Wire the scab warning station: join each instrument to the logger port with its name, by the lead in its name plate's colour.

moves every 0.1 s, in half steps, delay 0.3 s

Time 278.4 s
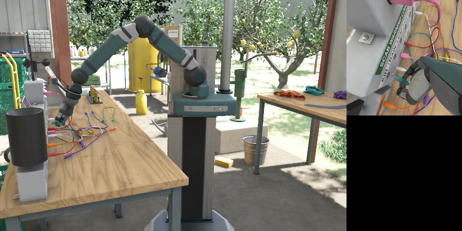C515 R375598567472566430478566572001t518534607i519554609m507545563e467494606

R492502495
R493502496
R493502496
R492500497
R496498499
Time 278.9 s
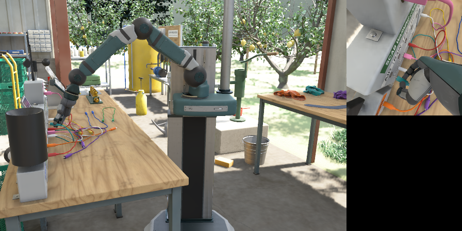C515 R374599566476568431472564572001t518534607i519554609m507545563e466496606

R496494502
R495492504
R493492503
R496492502t501517490i504481487
R496492502t502520488i505479484
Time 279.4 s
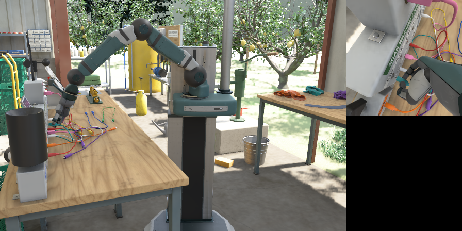C515 R372599566476568431473564572001t518534607i519554609m507545563e465496606

Rt503522485i506477481
Rt503525482i506474477
Rt504527480i507473475
Rt504529477i508471471
hold
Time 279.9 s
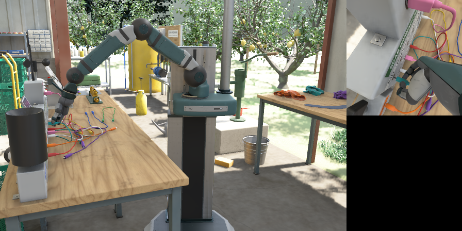C515 R372598567476568431473564572001t518534607i519554610m507545563e465496606

hold
R496496499
R491496499
R489496498
R489496498
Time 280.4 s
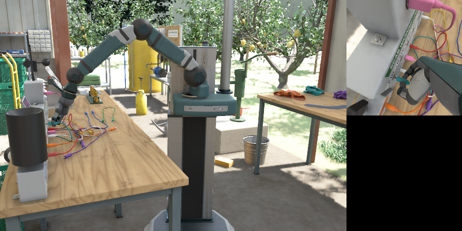C515 R371598567477568431473564572000t517535607i518555610m507545563e465496606

R488496497
R486498496
R484498495
R484498495
R484496495
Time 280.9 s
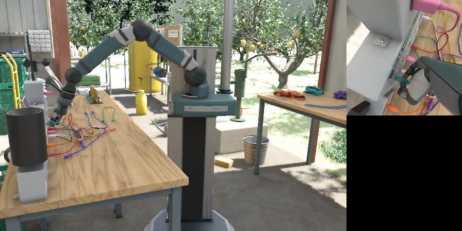C515 R370598566477568431473564572000t517535607i518556610m507545563e464498606

R482496495
hold
hold
hold
R492498497t504516490i504481488
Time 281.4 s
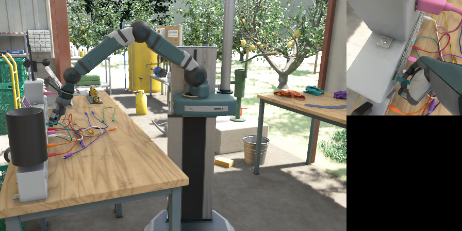C515 R369598565477568431473564572000t515536606i518556610m507545563e463499605

R498500499500500500500t501500500i500499500
R501500498t500498500i500502500
Rt500496499i500504499
R500500500t500491499i499510498m500499503
R502496504t502492500i499510498m500499507
R506482516500502500500t502498500i499505499m500498507
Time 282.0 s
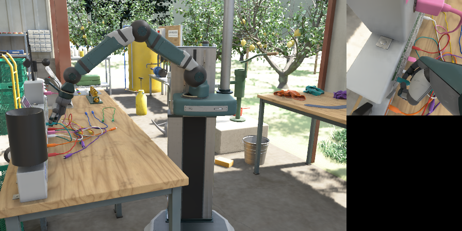C515 R369597566476568431473564572003t515533607i518558610m507545563e464498605

R513464528500504500500t502502500i500500499m500499507
R517438533502502501500m500500505
R523418527502496501500
R525410516505488503500t500501500i500499500
R529414507507480504500t500499500i500501500
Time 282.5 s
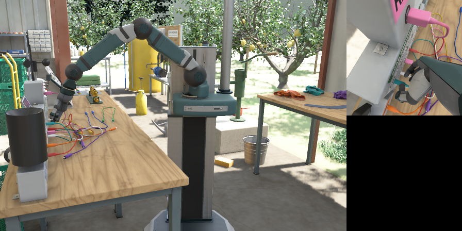C515 R370593569475568431474564573011t517528607i517566608m507543571e466495607

R527438499510472507500t500499500i500501500
R525468495512468508500
R523488491512466508500
R523496491513464509500i500499500m500500501
R523500491513464509500
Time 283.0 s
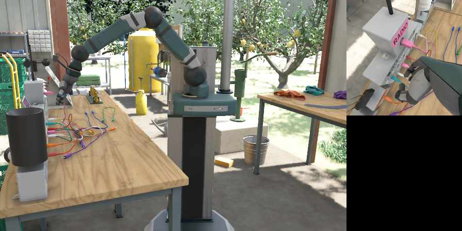C515 R377574572483571432460558571012t517528606i517566608m507543574e477484611

R522504493513466509500
R520506491513466509500
R522508493512466510500
R520510494514466511500
R520512494515466510500
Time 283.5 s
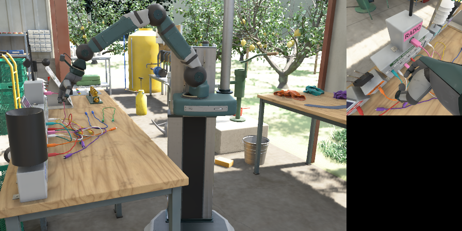C515 R383573571497578438436546561012t517528606i517565608m507543574e481481612

R519512496515466510500
R519512496515466510500
R521512497514466511500
R521514497515468510500
R518516498515468510500
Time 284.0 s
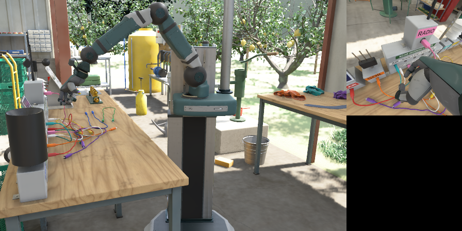C515 R389576570507585449416533543012t517528606i517565608m507543574e483479612

R517516499515468510500
R519516500517466511500
R519516500516466513500
R517518499516468513500
R517520499517468511500
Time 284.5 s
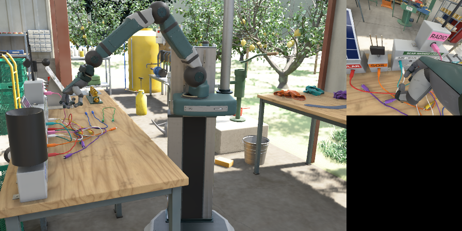C515 R394581570512592464404520520012t517528606i517565608m507543574e485478612

R516520501517468511500
R516522501517468511500
R515524503517468511500
R513526502518468512500
R513530502517468514500
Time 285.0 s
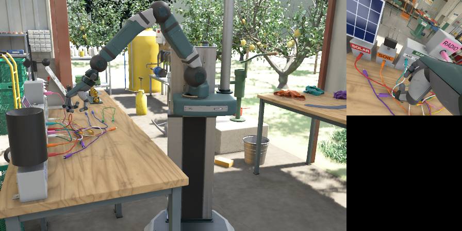C515 R398586571510598481401509493012t517528606i517565608m507543574e486478611

R511538502516470513500
R507554500517472511500
R501568498515474510500
R497576498512482508500
R495574497507490504500
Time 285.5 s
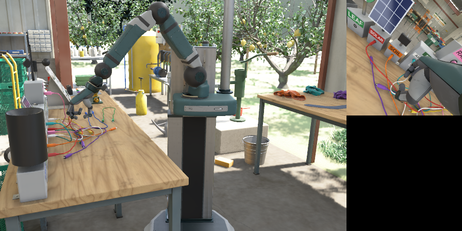C515 R401594572502600498406501467012t517528606i517565608m507543574e484479610

R497562498503494502500
R498548499503496502500
R498526499
hold
R500500500
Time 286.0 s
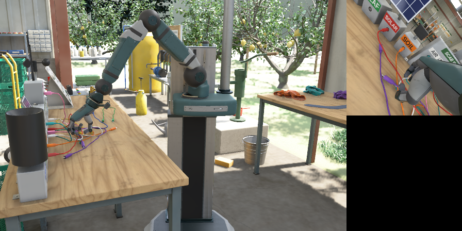C515 R400611572498600506411500455012t517528606i517565608m507543574e474487606

hold
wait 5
R499510490505490503500
R500522481508482505500
R502534482508482505500
R502536487507488504500
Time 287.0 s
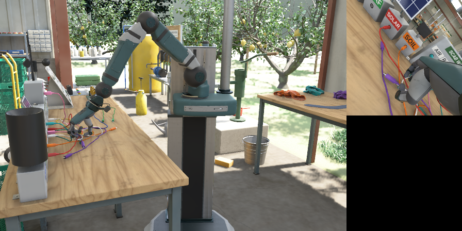C515 R399614572497600506411500454012t517528606i517565608m507543574e472489605

R502532494
R501524496
R506516499500498500500
R508508498i500501500
R510506495
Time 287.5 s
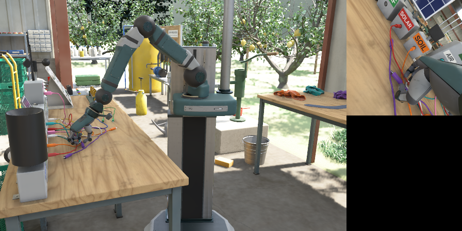C515 R399621569492599511417500444012t517528606i517565608m507543574e469494601

R509506494500498500500
R506506494i500500501
R504508498
Ri500500502
Rt500505500i500496502
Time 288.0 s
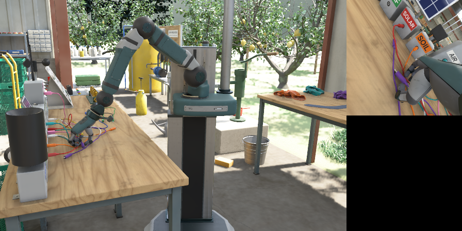C515 R400622568491599511418499443012t517528606i518566607m507543574e468495601

Ri500496501
Ri500496501
Ri500501501
Rt501502500
hold
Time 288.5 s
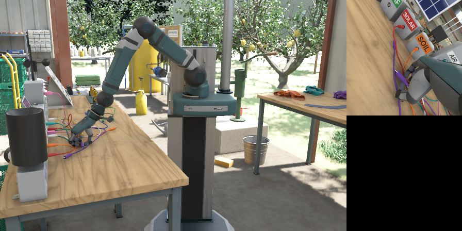C515 R400622568491599511418498443008t517531607i518564607m507543574e468495600

Rt500502500i500501501
Rt500503500
hold
hold
hold
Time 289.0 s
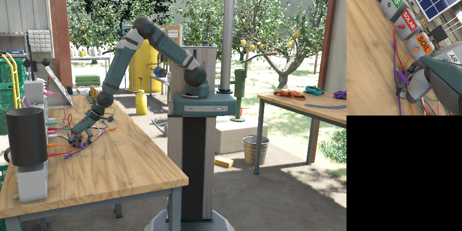C515 R401622568491599511418499443005t518534607i518564607m507543574e468495600

Rt500497499
Rt500499499i500498500m500500499
Rt500502498i500496499m500500497
Ri501495499
Rt500503498m500500497
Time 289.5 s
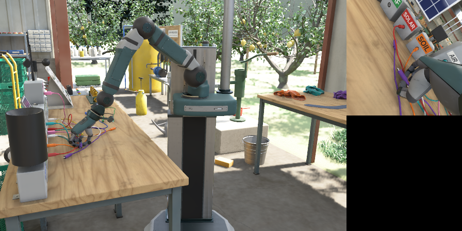C515 R401623568491599511418499443004t518535607i518565607m507543574e468495600

R503506502499502497500m500500497
R503506502494510494500m500500497
R503504502488520490500m500500497
R504504505483528489500m500500497
R502504504482530488500t500502500m500500497
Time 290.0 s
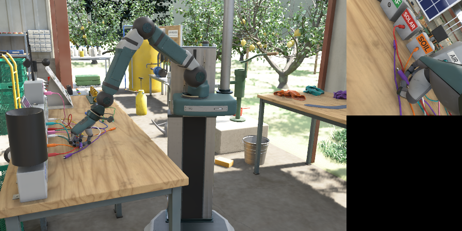C515 R401623568491599510417499444002t518536605i518562606m507543570e468495600

R502504504480532490500i500497500m500500497
R502502504479532491500m500500497
R502502504478532493500t500503499i500497500m500501498
R502504504478532493500t501503499m500501498
R502504501477530495500i501497499m500501499
